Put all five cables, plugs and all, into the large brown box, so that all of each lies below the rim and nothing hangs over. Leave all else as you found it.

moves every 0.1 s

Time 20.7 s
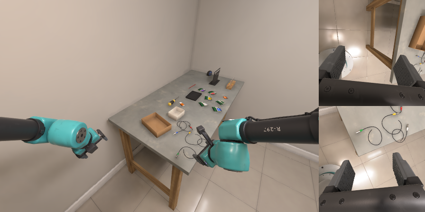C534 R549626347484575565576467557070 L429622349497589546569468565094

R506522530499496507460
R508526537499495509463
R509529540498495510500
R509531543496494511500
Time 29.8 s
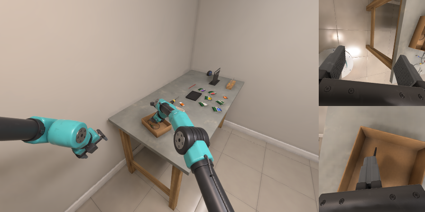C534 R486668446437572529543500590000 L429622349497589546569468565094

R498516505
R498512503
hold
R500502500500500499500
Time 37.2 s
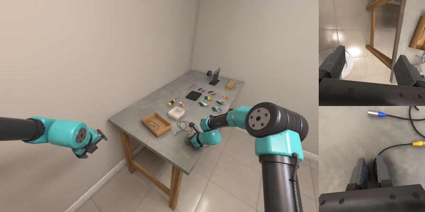C534 R548677403445571544562500578020 L429622349497589546569468565094

hold
R500502500500500500480
hold
hold
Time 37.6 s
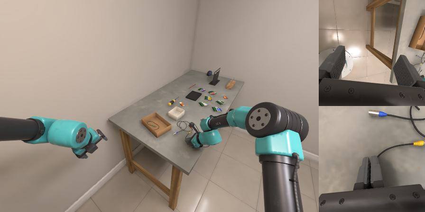C534 R548677403445571543562501578001 L429622349497589546569468565094

hold
R501501502
R500495501
R497487502
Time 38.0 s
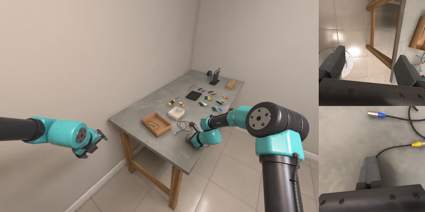C534 R548675403445571544562500578000 L429622349497589546569468565094

R488480503
R479478505500501500500
R467480507
R458484510500501500500
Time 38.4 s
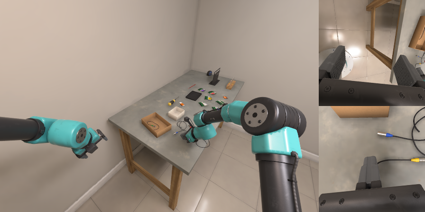C534 R537667406445571544563500578000 L429622349497589546569468565094

R451486512500501500500
R449487512501502500500
R452484511
R457478510501502501500
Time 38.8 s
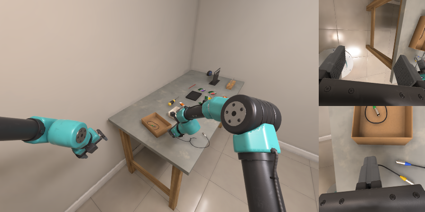C534 R516660411446571546565500576000 L429622349497589546569468565094

R469469507
R478460504501501501500
R486452502501501502500
R490448501501501502500
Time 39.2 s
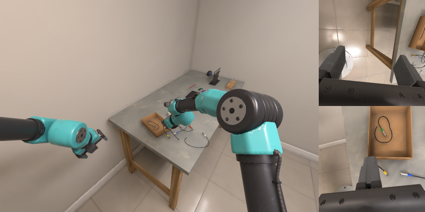C534 R507642412446569548566501575000 L429622349497589546569468565094

R494449500501501502500
R494453500501501502500
R496464500
R496474500
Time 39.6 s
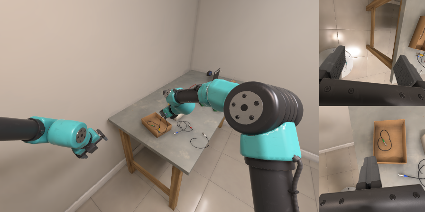C534 R505624412445568549567501574000 L429622349497589546569468565094

R498487500
R499496500
hold
hold
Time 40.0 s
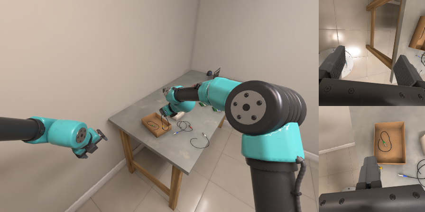C534 R504622412445568549567501574000 L429622349497589546569468565094

hold
hold
hold
hold
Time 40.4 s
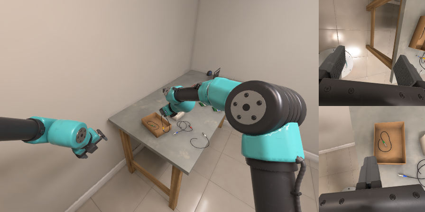C534 R504622412445568549567501574000 L429622349497589546569468565094

hold
hold
hold
hold
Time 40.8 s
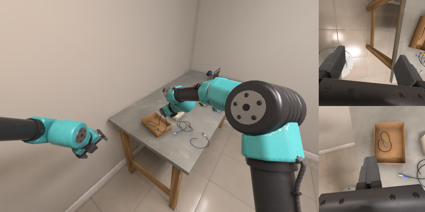C534 R504622412445568549567501574000 L429622349497589546569468565094

hold
hold
hold
hold
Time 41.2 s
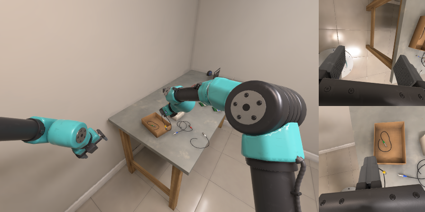C534 R504622412445568549567501574000 L429622349497589546569468565094

hold
hold
hold
hold
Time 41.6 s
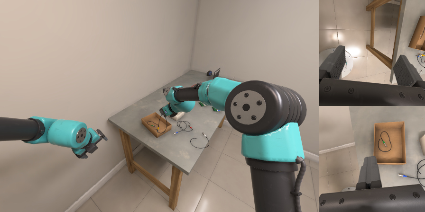C534 R504622412445568549567501574000 L429622349497589546569468565094

hold
hold
hold
hold
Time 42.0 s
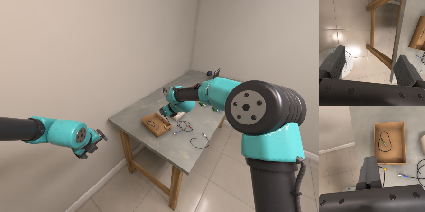C534 R504622412445568549567501574000 L429622349497589546569468565094

hold
hold
hold
hold
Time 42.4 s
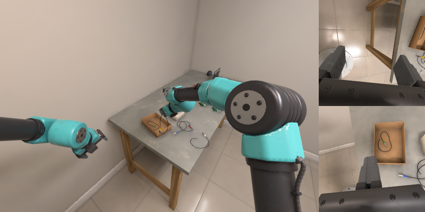C534 R504622412445568549567501574000 L429622349497589546569468565094

hold
hold
hold
hold
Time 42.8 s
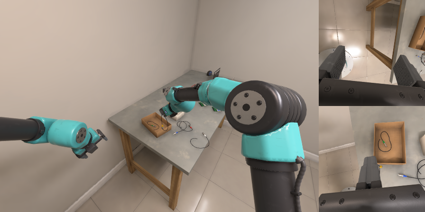C534 R504622412445568549567501574000 L429622349497589546569468565094

hold
hold
hold
R497501505
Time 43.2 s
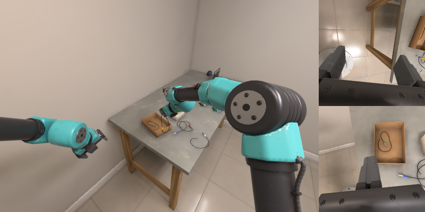C534 R504622413445568549567501574000 L429622349497589546569468565094

R493501511500499500500
R489502516500498500500
R487503521500498500500
R484506525500497500500
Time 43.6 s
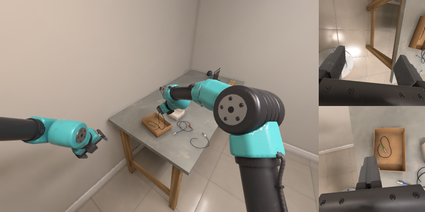C534 R499623420444568547565501576000 L429622349497589546569468565094

R483509527500497499500
R484514526500498499500
R485518524501498500500
R488524520501498500500
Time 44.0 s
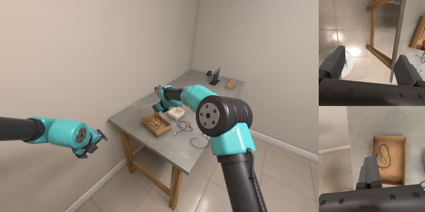C534 R492630431443568545562500578000 L429622349497589546569468565094

R491528516500499499500
R494531513
R495533513500500499500
R496534515499500499500
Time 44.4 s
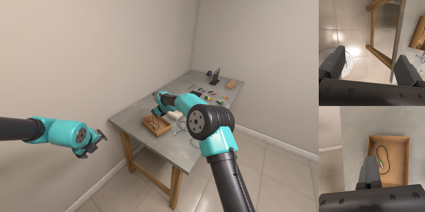C534 R489644437443570544561500579000 L429622349497589546569468565094

R495534516499500499500
R495536518
R495536518500500499500
R496533517
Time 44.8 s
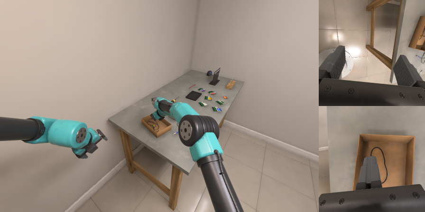C534 R487659445444571543561500579000 L429622349497589546569468565094

R495531514499500499500
R497527510
R497523508500500500524
R499517505
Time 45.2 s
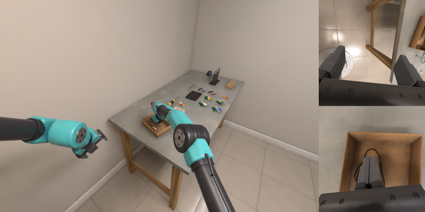C534 R486670449445572542561500579005 L429622349497589546569468565094

R499512503
R500506502
R500502500500500499500
hold
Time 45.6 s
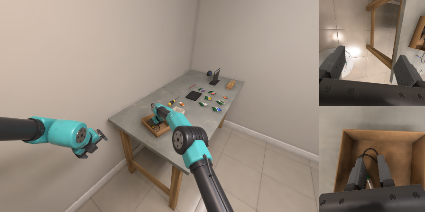C534 R486672449445572542561500579024 L429622349497589546569468565094

hold
hold
hold
hold
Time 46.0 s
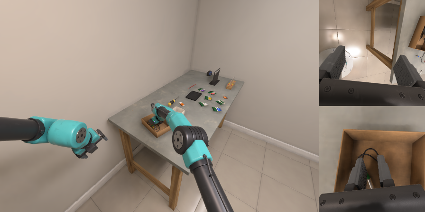C534 R486672449445572542561500579024 L429622349497589546569468565094

hold
hold
R500492500500500501504
R501482500501500502500
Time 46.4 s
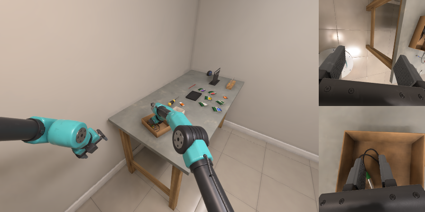C534 R486670449444571543561500579028 L429622349497589546569468565094

R503473498502500502500
R506469495
R515471490501499501500
R524479484501497501500
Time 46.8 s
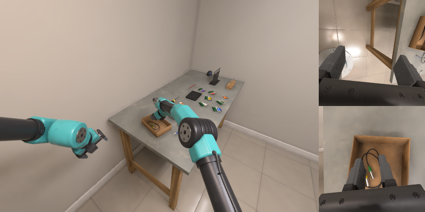C534 R491658446443569544560500580028 L429622349497589546569468565094

R534490477500496500500
R541498472499496499500
R545502469498495499500
R546503468498494499500
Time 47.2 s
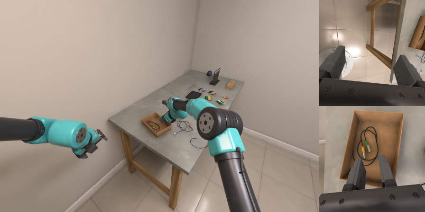C534 R508657434440570539555500583028 L429622349497589546569468565094

R547504468499494499500
R547504468499495499500
R545504468499495499500
R545504468499494499500
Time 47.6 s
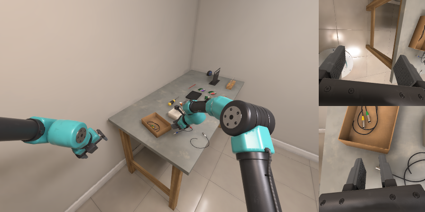C534 R528658420438571535549500587028 L429622349498589546569468565094

R546504469499494499500
R547504468499494499500
R546504469499495499500
R545504469499495500500
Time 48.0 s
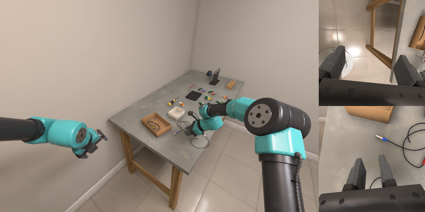C534 R548659407437572529542500591028 L429622349498589546569468565094

R545504469499495500500
R546504469499495499500
R543503470500495499500
R539503473500496500500
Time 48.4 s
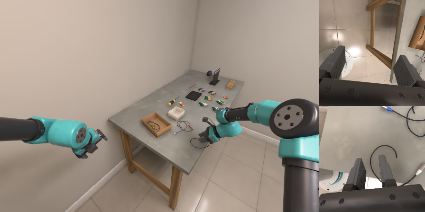C534 R567660394435572525535500594028 L429622349497589546569468565094

R529503480499497500500
R522502486499497500500
R511501493
R504501497
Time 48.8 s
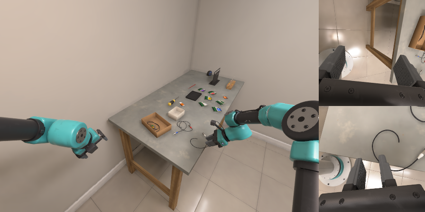C534 R575661389434572522532500595028 L429622349497589546569468565094

hold
hold
R492508504500502500500
R485516507500504500500
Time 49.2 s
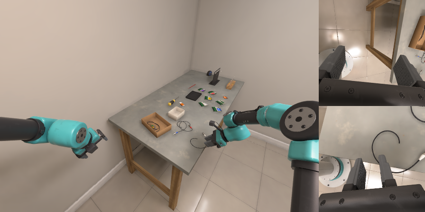C534 R572663389435572523534501594028 L429622349497589546569468565094

R480522508500505500500
R479524508500505500500
R485524506500504500500
R492520504501502500492
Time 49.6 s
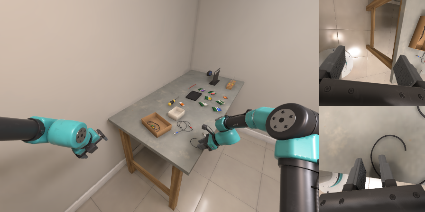C534 R565674392436572528540501592028 L429622349497589546569468565094

R497514502
R499510500
hold
R501502500
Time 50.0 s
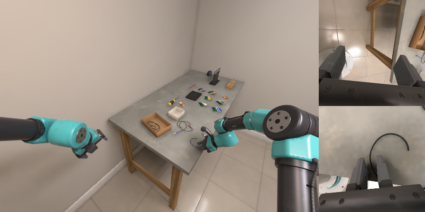C534 R564677393436572528540500592020 L429622349497589546569468565094

R501502500499500500480
hold
hold
R500502500
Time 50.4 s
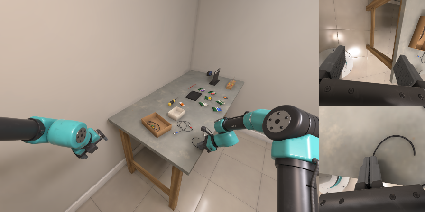C534 R565677393436572527540501592000 L429622349497589546569468565094

R500498501
R500491501
R502479505501501500500
R504470512
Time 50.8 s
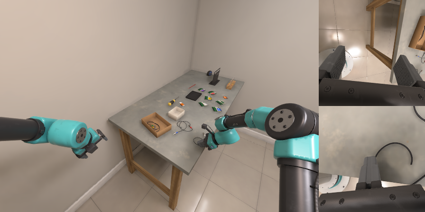C534 R565671394436572529541500591000 L429622349497589546569468565094

R507465521501501500500
R510462530501502501500
R513462535500503501500
R514462539500503501500
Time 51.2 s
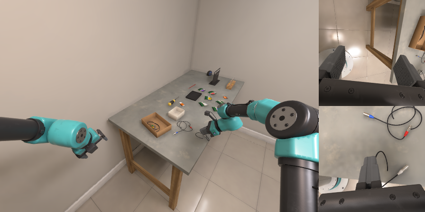C534 R570654408437571531544500590000 L429622349497589546569468565094

R514462539501503501500
R513462538501503501500
R511459533500503501500
R509455525500504501500
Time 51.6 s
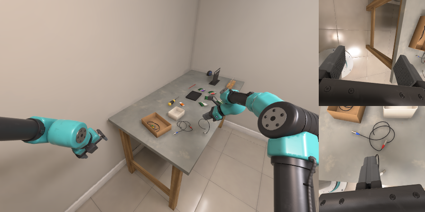C534 R575637423437570533548501588000 L429622349497589546569468565094

R506452516501505501500
R503452508501505500500
R501458503501504500500
R500468501501503501500
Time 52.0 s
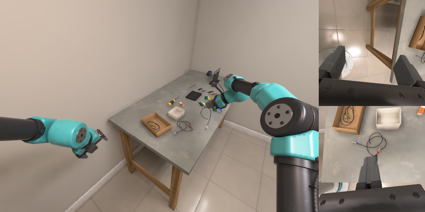C534 R577618426439569538553500585000 L429622349497589546569468565094

R501481500
R500491500
hold
hold
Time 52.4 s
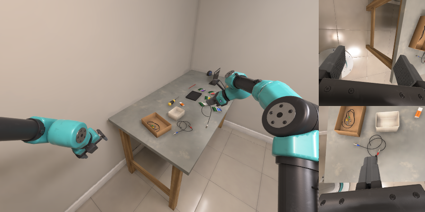C534 R577614426439569539554500584000 L429622349497589546569468565094

hold
hold
hold
hold
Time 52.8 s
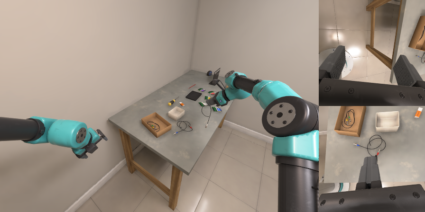C534 R577614426439569539554500584000 L429622349497589546569468565094

hold
hold
hold
hold
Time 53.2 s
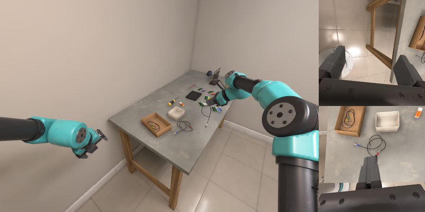C534 R577614426439569539554500584000 L429622349497589546569468565094

hold
hold
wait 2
R495500501
R489500503500501500500
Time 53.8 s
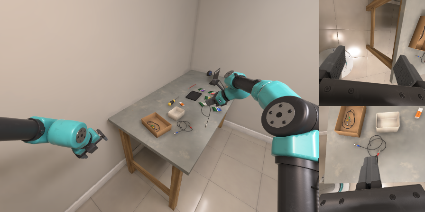C534 R575614426439569539554500584000 L429622349497589546569468565094

R483500505
R479500506500501501500
R471500507501501502500
R465499508
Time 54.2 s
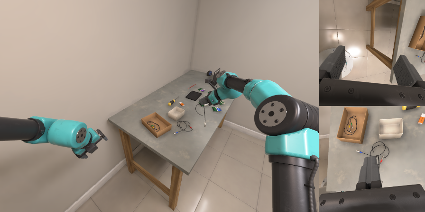C534 R564614429439568541555500583000 L429622349497589546569468565094

R458499511501501502500
R454500512502502502500
R449500513502502502500
R449499513502501502500
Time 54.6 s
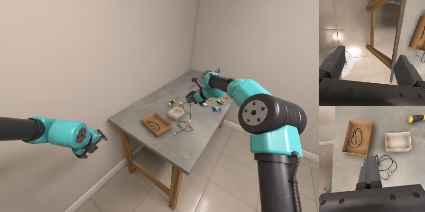C534 R544614434438565543557500582000 L429622349497589546569468565094

R447499514502502502500
R448500514502502503500
R447500513502501503500
R448500513501501502500
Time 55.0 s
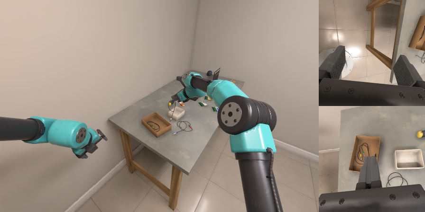C534 R521614440436562546559500581000 L429622349497589546569468565094

R449499513501502502500
R450501514502502503500
R454504512
R458508510501501501500
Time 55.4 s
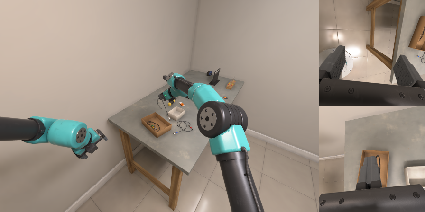C534 R500616446436559548560500580000 L429622349497589546569468565094

R465512509501501501500
R471517508501501501500
R478522506500501500500
R484526504
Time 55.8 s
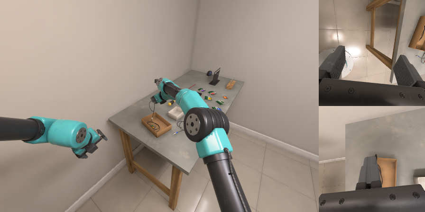C534 R488624449436559550562500579000 L429622349497589546569468565094

R494532502499501499500
R499536499498500498500
R504538497498500497500
R506539496498500497500
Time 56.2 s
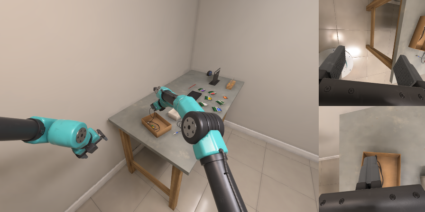C534 R488639448438562548562500579000 L429622349497589546569468565094

R506541495498500497500
R505540493498500496500
R503540492497500496500
R502537492497500496500
